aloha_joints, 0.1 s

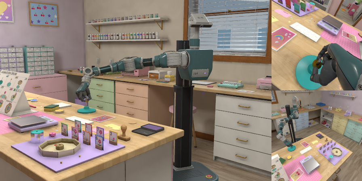R joints 98 136 -104 48 130 -62 -43, -50 -771 68, 25 20 -95, 62 -78 0, 13, tips 17 26 106, 18 65 109, 6 44 67, -10 41 60, -22 40 54. Torso joints 628. Base. Camera 1835 -1058 459, -93 32 -16, 32 95 0
[1.716, 2.371, -1.824, 0.835, 2.276, -1.077, -0.754, 0.14, 0.017, 0.026, 0.106, 0.018, 0.065, 0.109, 0.006, 0.044, 0.067, -0.010, 0.041, 0.060, -0.022, 0.040, 0.054, 0.628, 0.000, 0.000, 0.000]

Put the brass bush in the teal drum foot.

[1.768, 2.354, -1.888, 0.790, 2.296, -1.057, -0.800, 0.11, 0.017, 0.028, 0.106, 0.018, 0.061, 0.107, 0.006, 0.044, 0.067, -0.010, 0.042, 0.059, -0.021, 0.040, 0.054, 0.628, 0.000, 0.000, 0.000]
